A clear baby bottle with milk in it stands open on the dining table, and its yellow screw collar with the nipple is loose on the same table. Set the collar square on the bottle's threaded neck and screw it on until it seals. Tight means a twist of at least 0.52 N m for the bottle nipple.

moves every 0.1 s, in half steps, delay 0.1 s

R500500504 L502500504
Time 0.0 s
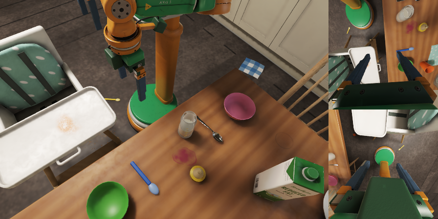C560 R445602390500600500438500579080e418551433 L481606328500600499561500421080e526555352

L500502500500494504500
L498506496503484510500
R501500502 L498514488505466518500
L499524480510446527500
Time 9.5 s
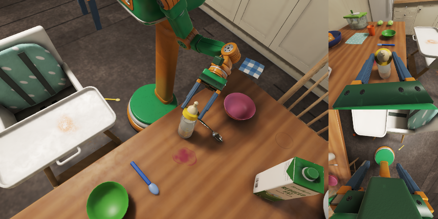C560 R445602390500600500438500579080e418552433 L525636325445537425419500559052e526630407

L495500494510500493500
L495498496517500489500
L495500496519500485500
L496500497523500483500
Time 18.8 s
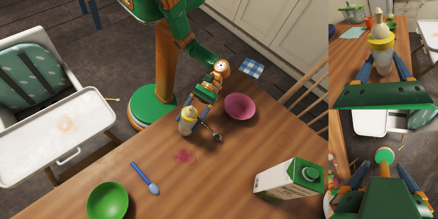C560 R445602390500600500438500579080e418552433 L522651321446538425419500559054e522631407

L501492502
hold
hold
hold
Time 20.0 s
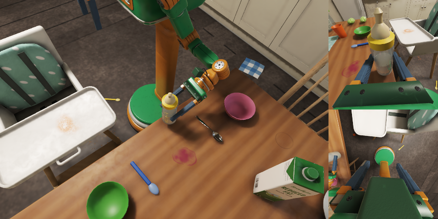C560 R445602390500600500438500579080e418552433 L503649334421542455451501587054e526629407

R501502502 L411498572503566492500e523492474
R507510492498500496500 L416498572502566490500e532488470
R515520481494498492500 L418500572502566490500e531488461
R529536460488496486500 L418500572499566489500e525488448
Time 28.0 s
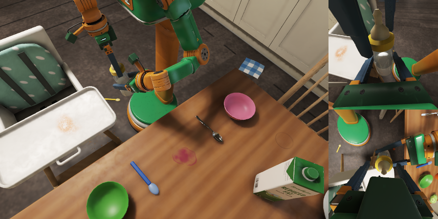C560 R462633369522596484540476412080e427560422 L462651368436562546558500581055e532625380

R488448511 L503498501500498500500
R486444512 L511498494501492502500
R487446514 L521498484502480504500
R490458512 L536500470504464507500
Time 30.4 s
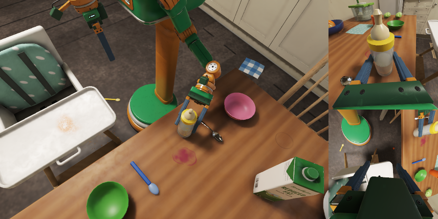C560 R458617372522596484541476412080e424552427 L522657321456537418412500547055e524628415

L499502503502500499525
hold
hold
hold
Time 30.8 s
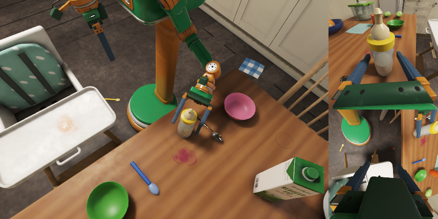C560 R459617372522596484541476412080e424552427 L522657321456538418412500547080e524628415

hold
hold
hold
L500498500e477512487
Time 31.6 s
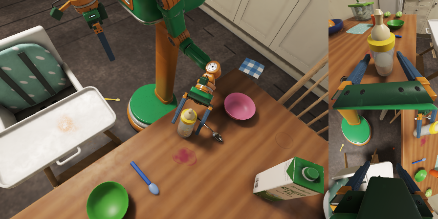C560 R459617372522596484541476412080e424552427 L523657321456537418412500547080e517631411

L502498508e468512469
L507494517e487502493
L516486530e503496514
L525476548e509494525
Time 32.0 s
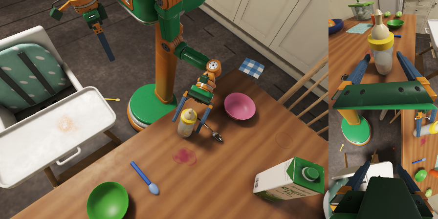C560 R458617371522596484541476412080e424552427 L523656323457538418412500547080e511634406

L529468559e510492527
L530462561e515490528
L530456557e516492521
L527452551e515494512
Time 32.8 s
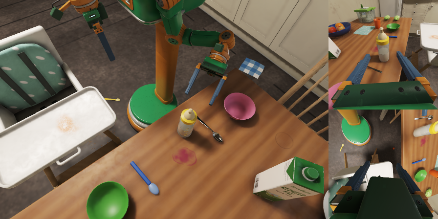C560 R459617372522596484541476412080e425552427 L534641343457538418412500547080e515631414

L501496502
hold
hold
L499500503
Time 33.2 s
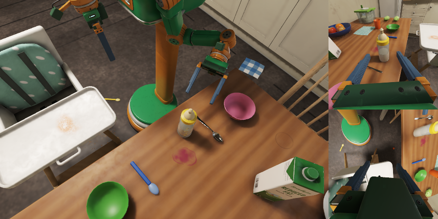C560 R459617372522596484541476412080e425552427 L534640343456538418412500547080e516631414

hold
hold
hold
hold
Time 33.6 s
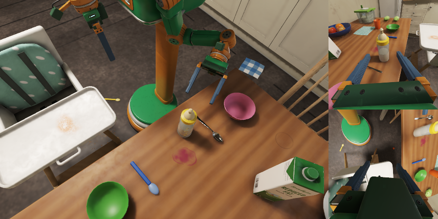C560 R459617372522596484541476412080e424552427 L534641343456538418412500547080e516631414

hold
hold
hold
hold
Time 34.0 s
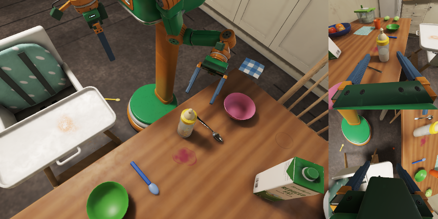C560 R459617372522596484541476412080e424552427 L534641343456538418412500547080e516631414

done
